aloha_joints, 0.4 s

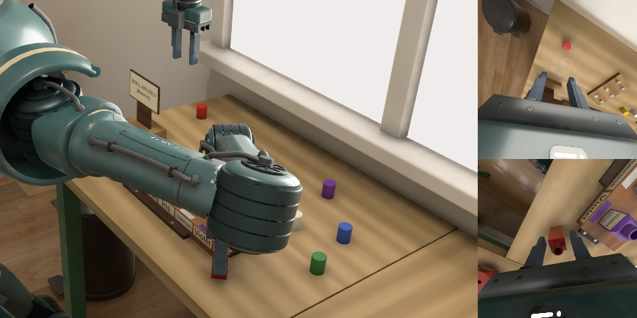R joints 103 77 -122 136 -102 74 -78, 297 -286 39, 0 0 -100, 67 74 0, 46. L joints 105 34 -106 71 -76 87 -131, 567 229 167, 0 0 -100, 23 -97 0, 40. Torso joints 366. Base. Camera -242 -943 699, 57 67 -49, 79 -61 7
[1.834, 0.592, -1.852, 1.247, -1.326, 1.517, -2.290, 0.37, 1.801, 1.339, -2.134, 2.382, -1.788, 1.299, -1.353, 0.42, 0.366, 0.000, 0.000, 0.000]

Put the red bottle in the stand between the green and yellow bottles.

[1.834, 0.592, -1.852, 1.247, -1.326, 1.517, -2.290, 0.37, 1.800, 1.339, -2.134, 2.382, -1.790, 1.298, -1.353, 0.06, 0.366, 0.000, 0.000, 0.000]
